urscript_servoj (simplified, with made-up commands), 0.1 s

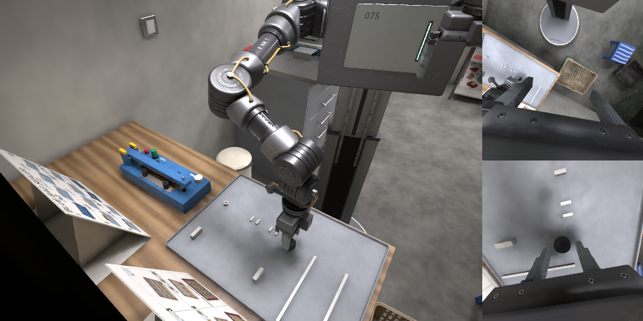R joints 76 20 -104 84 -70 -12 82, 519 -169 58, 0 0 -100, -95 32 0, 50. L joints 137 20 -88 139 -64 41 -140, 296 112 466, 0 0 -100, 0 100 0, 110. Torso joints 888. Camera 991 -151 714, -73 -24 -64, -30 95 -2
right: servoj([1.3231, 0.3571, -1.8137, 1.4737, -1.2172, -0.2022, 1.4330])
right: rq_move(140)
left: servoj([2.3856, 0.3561, -1.5324, 2.4317, -1.1100, 0.7159, -2.4453])
left: rq_move(0)
set_torso([0.888])

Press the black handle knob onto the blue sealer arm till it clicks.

right: servoj([1.3178, 0.3570, -1.8159, 1.4680, -1.2107, -0.2053, 1.4270])
